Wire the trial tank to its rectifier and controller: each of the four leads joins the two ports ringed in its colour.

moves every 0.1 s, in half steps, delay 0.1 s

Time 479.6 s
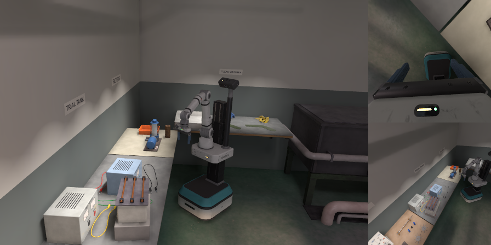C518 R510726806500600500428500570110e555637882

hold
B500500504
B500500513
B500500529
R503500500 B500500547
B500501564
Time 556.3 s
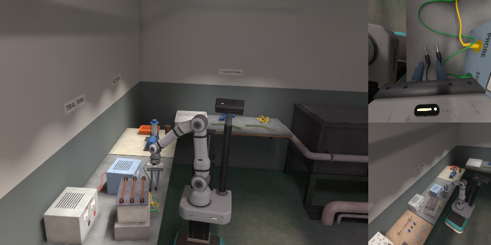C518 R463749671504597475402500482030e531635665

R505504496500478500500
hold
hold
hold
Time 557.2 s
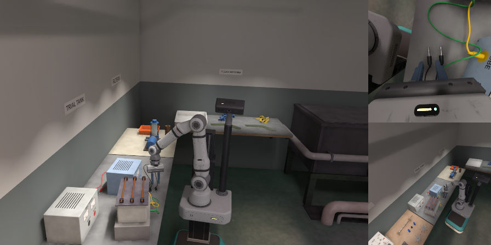C518 R464753671507597475403500474024e528635666

R501554498500502500500
R500544500
R499528502
R500512500
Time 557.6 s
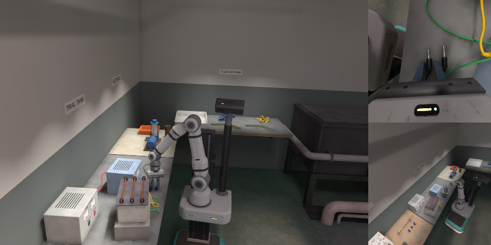C518 R464762671507597475403500475024e521636668

R500508500500500500476
hold
hold
R501508498
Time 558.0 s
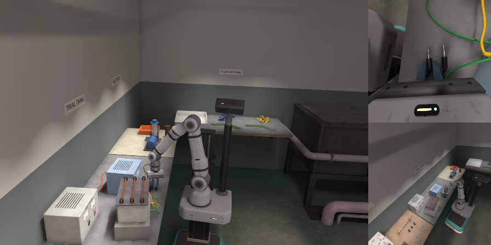C518 R464762671507597475403500475014e521637668

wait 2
R501486498500502500500
R503464492500504500500
R504436468500520500500
R506422440500538500500
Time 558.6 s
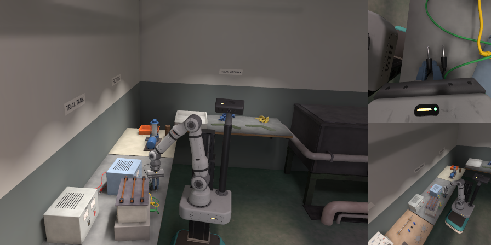C518 R464756668505597475402500480014e528635666

R505422412500558500500
R506432396500570500500
R510444388498576499500
R514454389497574500500
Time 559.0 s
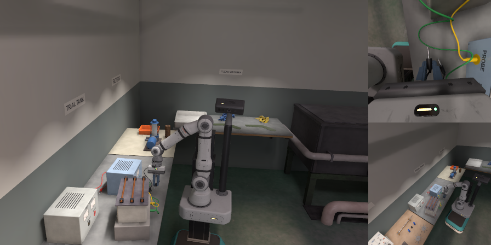C518 R465743652495597476402500519014e548635662

R518464394497570500500
R523474400497566500500
R528482404497564500500
R532490405500564500500
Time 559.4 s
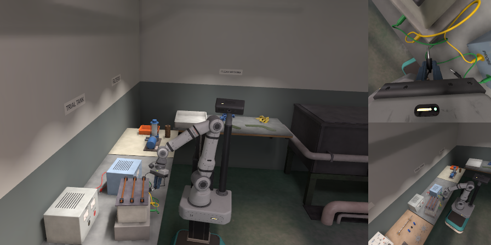C518 R470736629482597481425499567014e558637669

R533496408500562500500
R531510406498562499500
R531526406497562500500
R525536412497558500500
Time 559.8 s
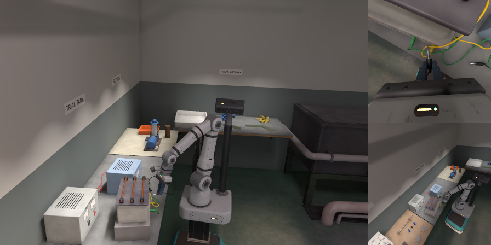C518 R476736613477597489456499590014e550636672

R516538423498548499500
R507532443498536499500
R501524461500526500500
R500512480500516500500
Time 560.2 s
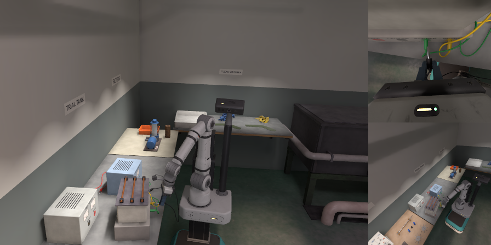C518 R479744598474597497487500599014e540635662

R501504491500506500500
R500500497
hold
hold
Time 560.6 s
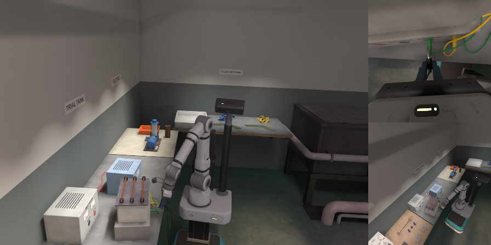C518 R479744597474597498490500599014e539635661

hold
hold
hold
hold
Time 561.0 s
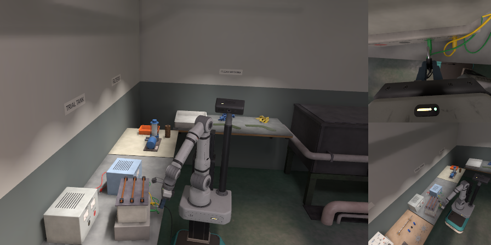C518 R479744597474597498490500599014e539635661

hold
hold
hold
hold
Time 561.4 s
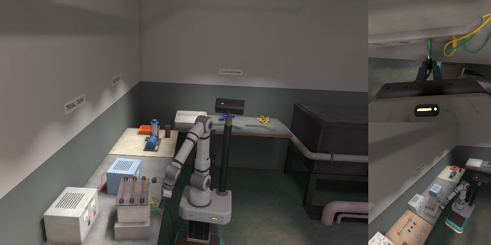C518 R479744597474597498490500599014e539635661

hold
hold
hold
hold
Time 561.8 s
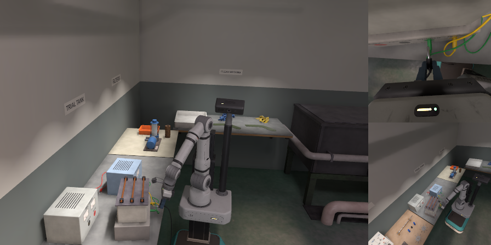C518 R479744597474597498490500599014e539635661

hold
hold
hold
hold
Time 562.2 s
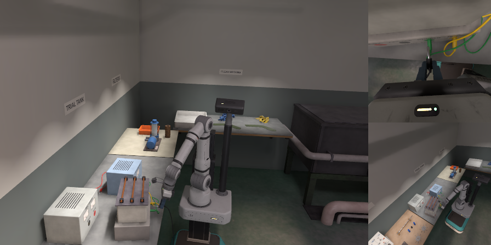C518 R479744597474597498490500599014e539635661

hold
hold
hold
hold
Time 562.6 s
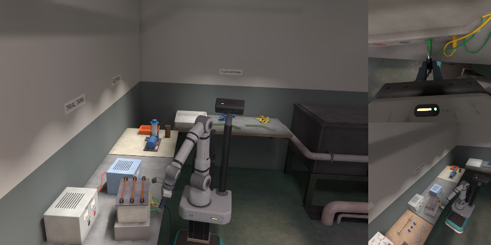C518 R479744597474597498490500599014e539635661

hold
hold
hold
hold
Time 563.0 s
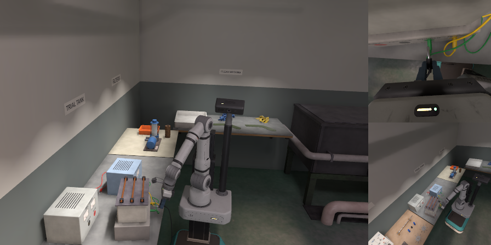C518 R479744597474597498490500599014e539635661

hold
hold
hold
hold
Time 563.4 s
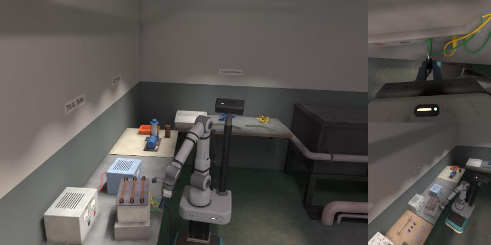C518 R479744597474597498490500599014e539635661

hold
hold
hold
hold
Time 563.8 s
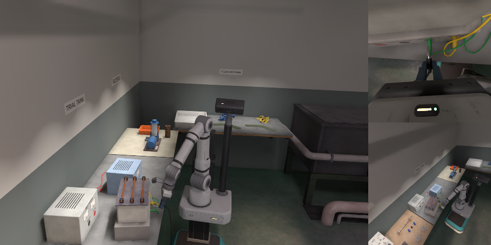C518 R479744597474597498490500599014e539635661

hold
hold
hold
hold
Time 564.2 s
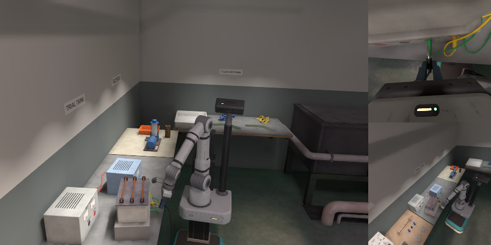C518 R479744597474597498490500599014e539635661

hold
R500496500
R500488500e500488500
R500476500e500476500
R500468500e498464499
R500460500e500460500
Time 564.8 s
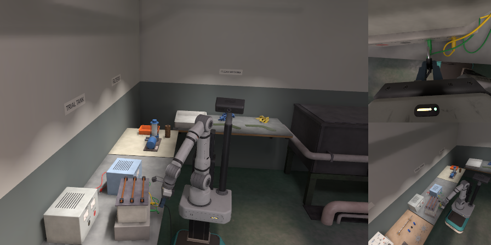C518 R479741597474597498490500599014e539631661

R500452500e502456504
R500446500e504456505
R500448500e504456505
R500454500e502456501
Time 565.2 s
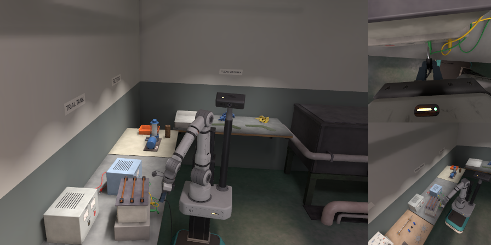C518 R479730597474597497490500599014e539622662

R500458500e500456500
R500456500e500456500
R500454500e502456501
R500456500e500456500
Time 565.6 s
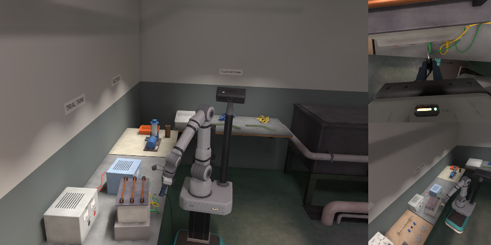C518 R479721597474597497490500599014e539613662

R500456500e500456500
R500458500e500456500
R500458500e500456500
R500460500e498456499
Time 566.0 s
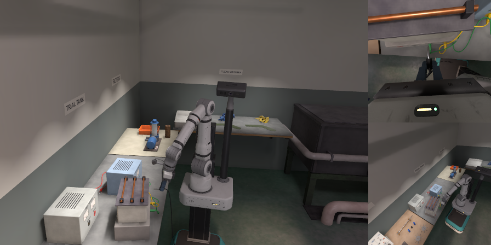C518 R479712597474597497490500599014e539604662

R500456500e500456500
R500456500e500456500
R500454500e502456501
R500456500e500456500
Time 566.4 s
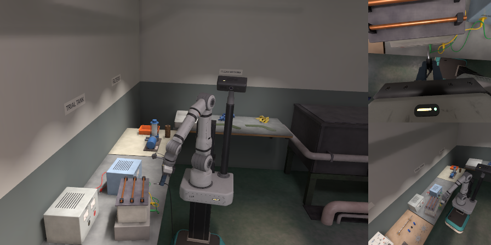C518 R479703597474597498490500599014e539595662

R500456500e500456500
R500456500e500456500
R500456500e500456500
R500456500e500456500
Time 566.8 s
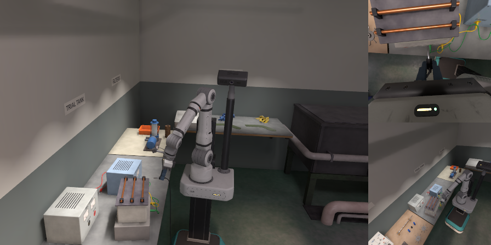C518 R479694597474597498490500599014e539586662

R500456500e500456500
R500456500e500456500
R500456500e500456500
R500456500e500456500
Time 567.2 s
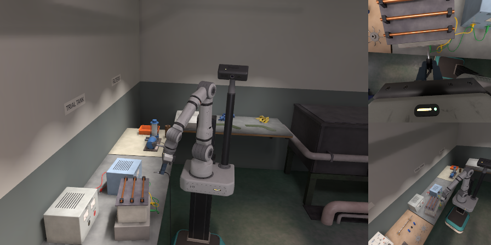C518 R479687597474597498490500599014e539578662

R499458502e500456500
R499462502e498456496
R500470500e495458494
R500480500e496470495
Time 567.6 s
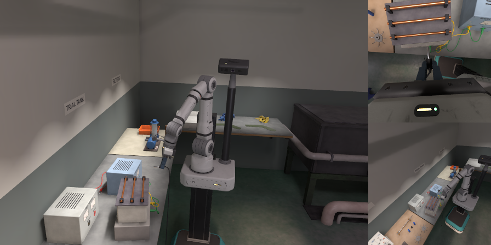C518 R479678597474597498490500599014e539569661

hold
hold
hold
hold
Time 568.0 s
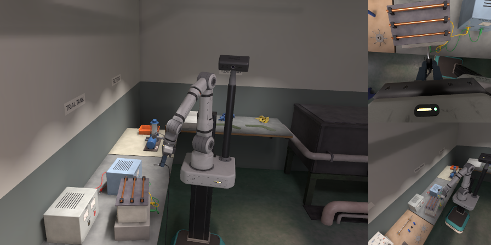C518 R479677597474597498490500599014e539567661

hold
hold
hold
hold
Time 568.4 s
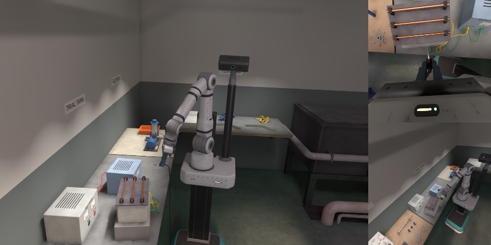C518 R479677597474597498490500599014e539567661

hold
hold
hold
hold
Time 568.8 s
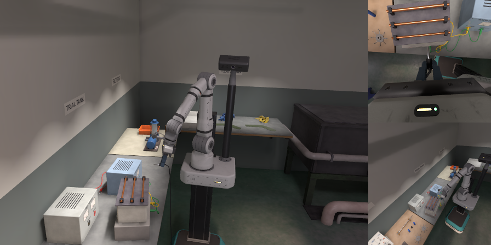C518 R479677597474597498490500599014e539567661

hold
hold
hold
hold
